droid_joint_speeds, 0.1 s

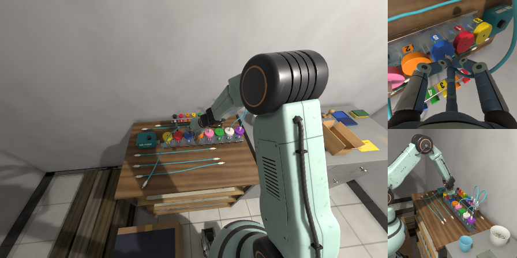R joints -8 33 111 85 23 -121, 550 177 941, 39 45 -80, 52 61 60, 5, tips 0 -12 147, 9 2 144, -9 2 144. Torso joints 303. Base. Head -6 50. Camera 47 202 1552, 64 -7 -77, -11 -99 0

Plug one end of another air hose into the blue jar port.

[-0.01, 0.03, -0.04, -0.01, -0.01, 0.02, 1.00, 0.000, 0.000, 0.000, 0.000, 0.000, 0.000, 0.000, 0.000, 0.000, 0.000, 0.000, 0.000, 0.00, 0.00, 0.00]
